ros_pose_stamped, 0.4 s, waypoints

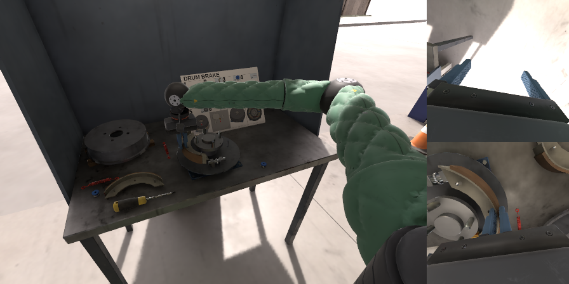R 761 -247 917, 0 0 -100, 13 99 0, 8. L 541 536 1097, 0 0 -100, 0 100 0, 110. Base. Head -29 36. Camera 138 -40 1404, 71 -39 -59, -48 -88 1
right_pose: {position: {x: 0.7610, y: -0.2471, z: 0.9165}, orientation: {x: -0.064, y: -0.998, z: -0.001, w: 0.002}}
right_gripper: {position: 0.0084}
left_pose: {position: {x: 0.5408, y: 0.5365, z: 1.0972}, orientation: {x: 0.000, y: -1.000, z: 0.000, w: 0.001}}
left_gripper: {position: 0.1100}
base: {forward: 0.0000, left: 0.0000, turn_left: 0.000}
head: {pan: -0.501, tilt: 0.624}

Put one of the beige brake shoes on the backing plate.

right_pose: {position: {x: 0.7638, y: -0.2469, z: 0.9137}, orientation: {x: -0.064, y: -0.998, z: 0.004, w: -0.002}}
right_gripper: {position: 0.0000}
left_pose: {position: {x: 0.5406, y: 0.5366, z: 1.0972}, orientation: {x: 0.000, y: -1.000, z: 0.000, w: 0.001}}
base: {forward: 0.0000, left: 0.0001, turn_left: 0.000}
head: {pan: -0.499, tilt: 0.625}
